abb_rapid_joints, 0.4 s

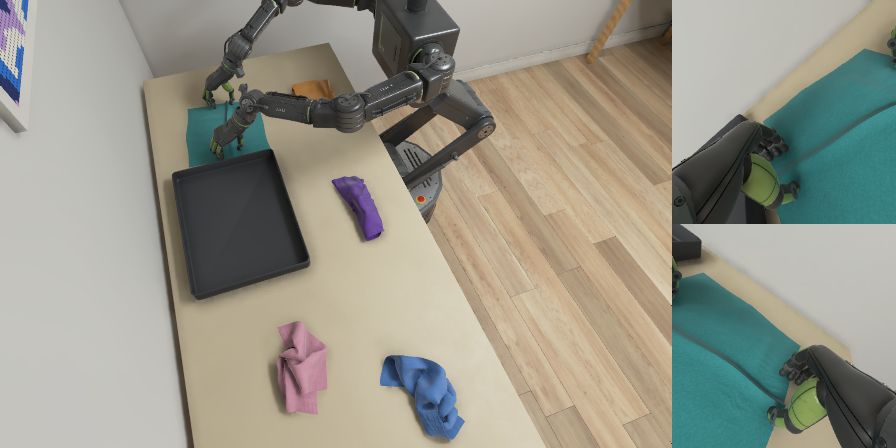R joints 98 20 -113 63 75 -49 60, 685 -127 795, 2 6 -100, 100 -8 1, 47, tips 15 15 124, 21 77 126, 4 78 125, -13 77 122, -27 79 109. L joints 90 16 -97 54 69 -53 43, 702 101 795, 2 -1 -100, -100 7 -2, 45, tips 15 -17 124, 21 -77 125, 4 -78 125, -12 -77 122, -28 -80 109. Torso joints 264. Base. Camera 675 1098 1835, -18 -49 -85, -94 33 0
T_ROB_R: MoveAbsJ [98.0,20.3,-113.2,63.3,75.1,-48.7,60.3], vmax, fine, tool0;
T_ROB_R: g_MoveTo 47.4;
T_ROB_R: Set_thumb [15.0,15.3,124.2];
T_ROB_R: Set_index [20.8,77.1,125.5];
T_ROB_R: Set_middle [4.3,78.2,124.8];
T_ROB_R: Set_ring [-12.7,77.2,121.8];
T_ROB_R: Set_little [-27.3,79.3,109.4];
T_ROB_L: MoveAbsJ [89.5,16.1,-96.6,53.9,68.7,-53.5,43.5], vmax, fine, tool0;
T_ROB_L: g_MoveTo 45.2;
T_ROB_L: Set_thumb [15.0,-17.2,123.8];
T_ROB_L: Set_index [20.9,-77.1,125.2];
T_ROB_L: Set_middle [4.0,-77.7,125.1];
T_ROB_L: Set_ring [-12.3,-77.1,121.8];
T_ROB_L: Set_little [-27.7,-79.5,109.2];
Set_torso [263.9];
Set_base [0.0,0.0,0.0];

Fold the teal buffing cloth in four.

T_ROB_R: MoveAbsJ [97.8,20.4,-113.4,63.8,74.6,-48.5,60.9], vmax, fine, tool0;
T_ROB_R: g_MoveTo 20.0;
T_ROB_R: Set_thumb [16.2,34.8,121.3];
T_ROB_R: Set_index [20.8,67.1,123.5];
T_ROB_R: Set_middle [4.3,73.4,124.0];
T_ROB_R: Set_ring [-12.7,70.7,121.8];
T_ROB_R: Set_little [-27.3,72.8,109.4];
T_ROB_L: MoveAbsJ [89.2,16.2,-96.9,54.1,68.3,-53.2,43.8], vmax, fine, tool0;
T_ROB_L: g_MoveTo 24.2;
T_ROB_L: Set_thumb [16.0,-32.9,122.1];
T_ROB_L: Set_index [20.9,-69.7,124.2];
T_ROB_L: Set_middle [4.0,-73.6,124.1];
T_ROB_L: Set_ring [-12.3,-71.4,121.8];
T_ROB_L: Set_little [-27.7,-73.0,109.2];
Set_base [-0.2,0.0,0.0];
